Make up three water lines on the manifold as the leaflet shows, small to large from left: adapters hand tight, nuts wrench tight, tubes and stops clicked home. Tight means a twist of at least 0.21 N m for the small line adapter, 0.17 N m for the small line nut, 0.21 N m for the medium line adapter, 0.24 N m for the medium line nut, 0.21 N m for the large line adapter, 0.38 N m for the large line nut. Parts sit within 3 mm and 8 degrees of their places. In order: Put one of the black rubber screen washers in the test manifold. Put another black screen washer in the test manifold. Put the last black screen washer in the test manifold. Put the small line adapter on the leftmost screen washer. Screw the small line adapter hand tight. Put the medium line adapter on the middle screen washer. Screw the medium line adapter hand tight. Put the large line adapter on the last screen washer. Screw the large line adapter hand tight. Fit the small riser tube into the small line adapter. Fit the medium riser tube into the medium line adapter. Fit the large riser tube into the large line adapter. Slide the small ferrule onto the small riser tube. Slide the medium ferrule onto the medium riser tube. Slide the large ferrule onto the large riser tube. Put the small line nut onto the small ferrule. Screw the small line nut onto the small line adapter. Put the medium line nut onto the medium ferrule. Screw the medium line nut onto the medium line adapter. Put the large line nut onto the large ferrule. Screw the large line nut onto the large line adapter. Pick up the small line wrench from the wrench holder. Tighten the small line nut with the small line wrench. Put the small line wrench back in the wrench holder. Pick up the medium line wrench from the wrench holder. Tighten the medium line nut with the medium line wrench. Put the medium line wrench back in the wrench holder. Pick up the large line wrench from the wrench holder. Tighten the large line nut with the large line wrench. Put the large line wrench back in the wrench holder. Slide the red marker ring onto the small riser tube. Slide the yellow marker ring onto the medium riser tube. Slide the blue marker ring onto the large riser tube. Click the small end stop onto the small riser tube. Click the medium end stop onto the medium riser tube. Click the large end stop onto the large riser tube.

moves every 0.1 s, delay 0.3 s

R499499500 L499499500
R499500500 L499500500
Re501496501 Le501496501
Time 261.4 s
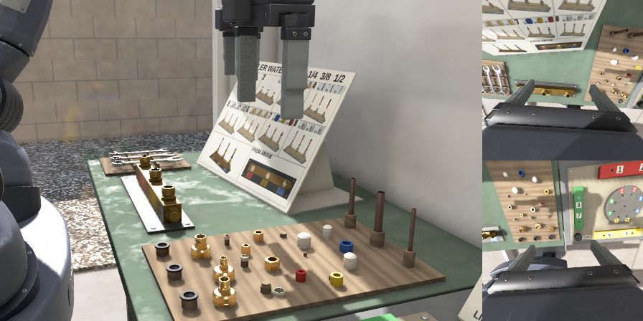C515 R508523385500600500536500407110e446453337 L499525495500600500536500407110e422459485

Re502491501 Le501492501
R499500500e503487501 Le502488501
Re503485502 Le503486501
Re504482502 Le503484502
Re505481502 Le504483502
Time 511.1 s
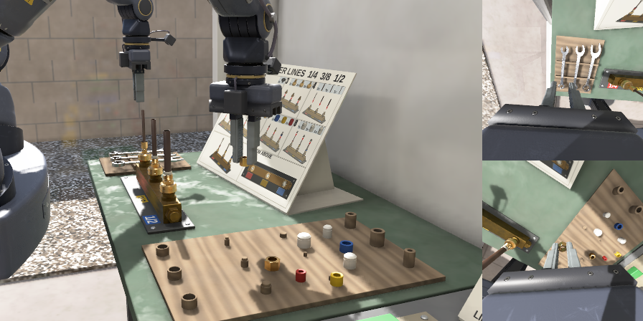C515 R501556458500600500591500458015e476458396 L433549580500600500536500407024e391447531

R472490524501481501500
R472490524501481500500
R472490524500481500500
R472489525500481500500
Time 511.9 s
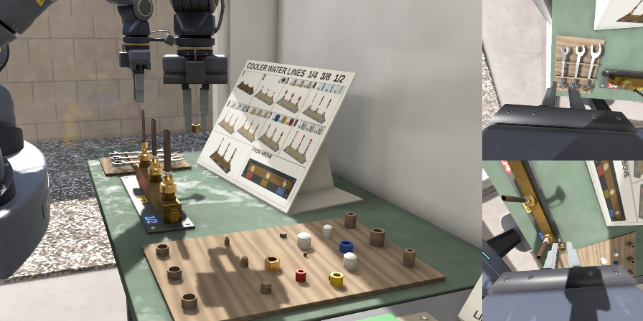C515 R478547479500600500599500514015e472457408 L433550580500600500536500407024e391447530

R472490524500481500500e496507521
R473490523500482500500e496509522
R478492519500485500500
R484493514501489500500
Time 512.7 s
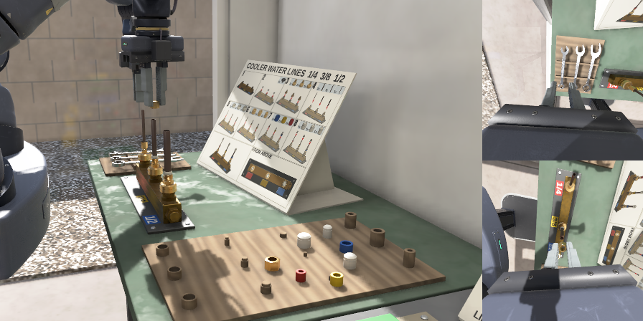C515 R457539499500600500579500561015e468460424 L433550580500600500536500407024e391447530

hold
R500505499
R500510499
R499513498
R499513498
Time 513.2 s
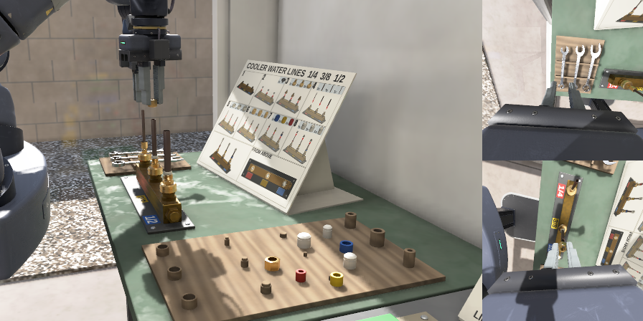C515 R457539499500600500578500562015e467460424 L433550580500600500536500407024e391447530

R499513498
R500511499
R500509499500499500500
R499509499500496500500
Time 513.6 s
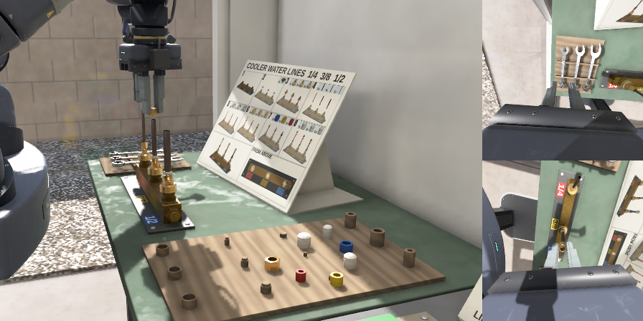C515 R456544499500600500578500562015e468462425 L433550580500600500536500407024e391447530

R499509499500491500500
R499509499500485500500
R500509499500482500500
R500510499500481500500
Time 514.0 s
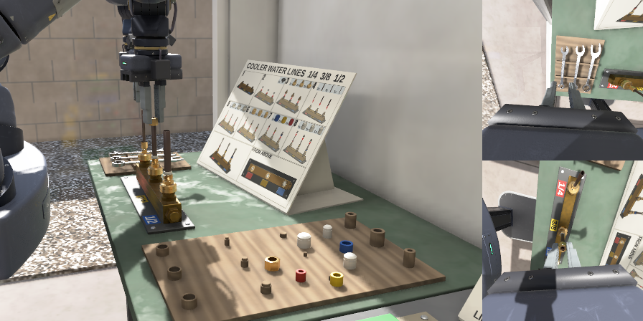C515 R457549499500600500577500564015e469464426 L433550580500600500536500407024e391447530

R499510499500481500500
R499510499501481500500
R499509499501481500500
R500509499500481500500
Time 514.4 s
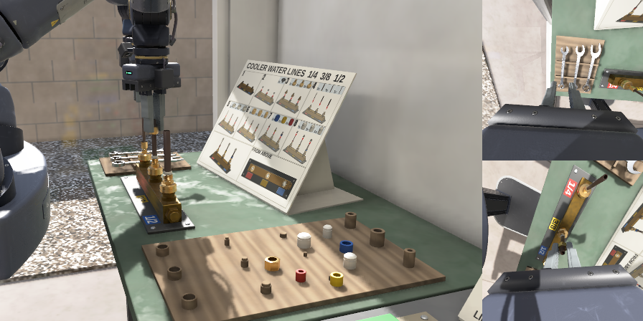C515 R457553499500600499559501581015e471467428 L433550580500600500536500407024e391447530

R500509499500482500500
R499510499500482500500e507512502
R499510499501482499500
R499509499501482499500
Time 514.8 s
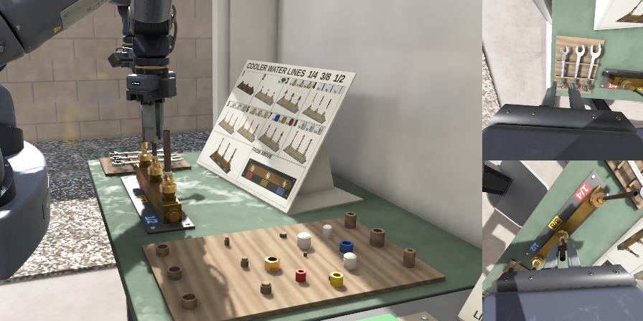C515 R457558499500600500533500594015e473470428 L433550580500600500536500407024e391447530

R499508499500486500500
R499506499500492500500
R499505499500497500500
R499505499
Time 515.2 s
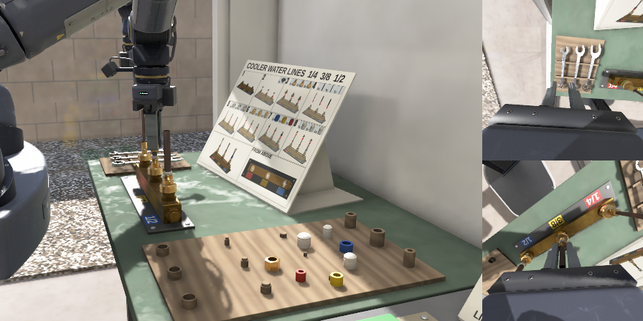C515 R457562499501600500507500600015e476474429 L433550580500600500536500407024e391447530

R499505499
R499504499500504500500
R499502499500522500500
R499500499501542500500
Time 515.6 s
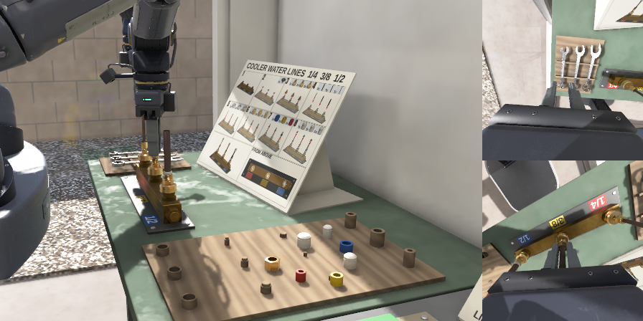C515 R457565499500600500499500600015e476476430 L433550580500600500536500407024e391447530

R499500499501552500500e493492503
R499500499500556500500
R499500499500556500500
R499500499501554500500
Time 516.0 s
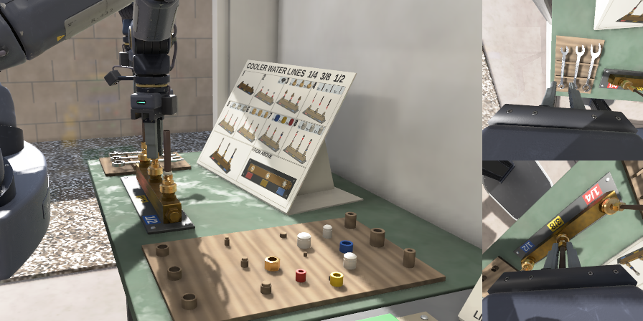C515 R457566499500600500530500595015e474474431 L433550580500600500536500407024e391447530

R499500499501554500500
R499500499500555500500
R499500499500554500500
R499500499500554500500e488492505
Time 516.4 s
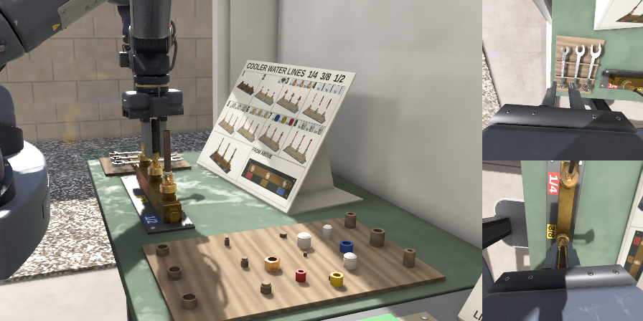C515 R457566499500600500590500544015e470469432 L433550580500600500536500407024e391447530

R499500499500555500500
R499500499500555500500
R499500499500554500500
R499500499500554500500
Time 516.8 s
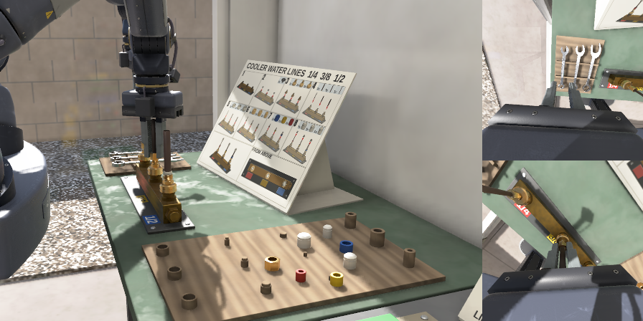C515 R457566499500600500594500465015e464464434 L433550580500600500536500407024e391447530

R499500499500554500500
R499500500500555500500e484494507
R499500500500554500500
R499500499500555500500
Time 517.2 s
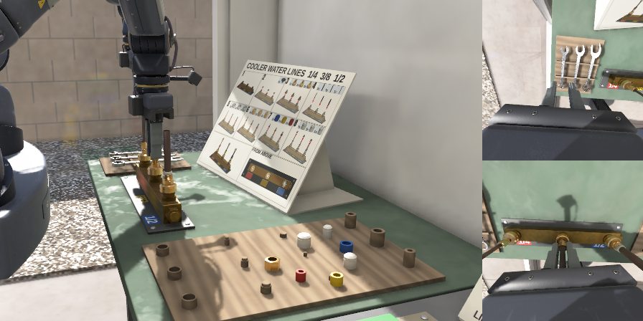C515 R456566499500600500539500408015e457460436 L433550580500600500536500407024e391447530

R499501499500554499500
R499501499500554499500
R499501499500555500500e483498508
R499500499500550500500
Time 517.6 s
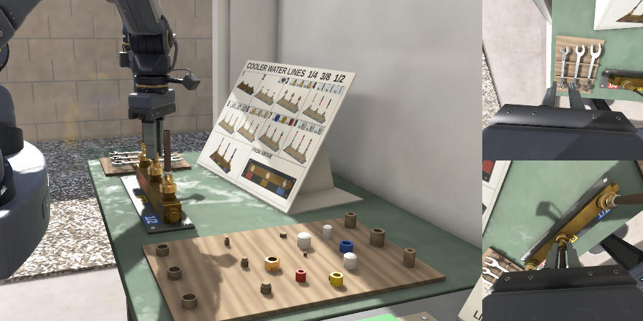C515 R456566499499600500460500408015e449457439 L433550580500600500536500407024e391447530

R499500499500532500500
R499500499500511500500
hold
hold
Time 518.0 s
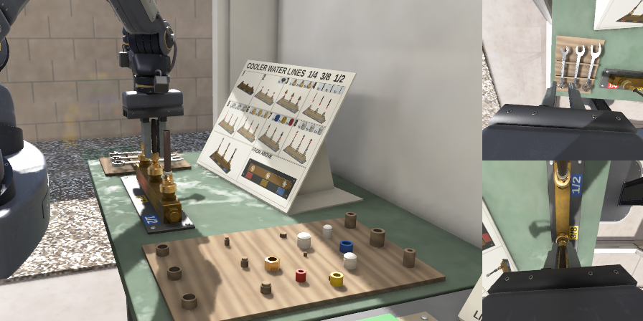C515 R457566500500600500407500464015e441456442 L433550580500600500536500407024e391447530

R499500499500500500515
R499500499500500500511
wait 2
R500500499
hold
